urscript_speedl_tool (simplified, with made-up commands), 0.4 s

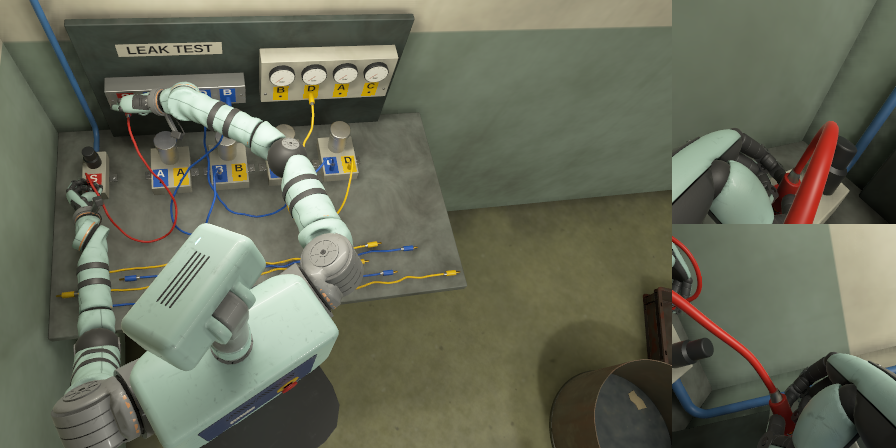R -374 1137 805, -42 81 41, -91 -37 -19, 0, tips 16 28 89, 16 49 91, 5 29 65. L -474 1285 671, 25 38 89, 97 -6 -25, 0, tips 14 -27 90, 16 -47 93, 5 -28 69. Base. Camera 1340, 13 90 41, 99 -14 0

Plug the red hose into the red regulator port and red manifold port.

right: speedl(in_tool([0.027, 0.003, -0.015, -0.01, 0.15, 0.04]), a=5)
right: rq_move(255)
right: set_thumb([0.001, -0.028, 0.011])
right: set_index([-0.004, 0.027, 0.014])
right: set_middle([0.000, 0.000, -0.001])
left: speedl(in_tool([0.025, 0.004, -0.014, -0.01, -0.01, 0.07]), a=5)
left: rq_move(255)
left: set_thumb([-0.010, 0.057, 0.034])
left: set_index([-0.012, -0.054, 0.043])
left: set_middle([0.000, 0.000, 0.000])
set_base([0.000, 0.000, 0.000])
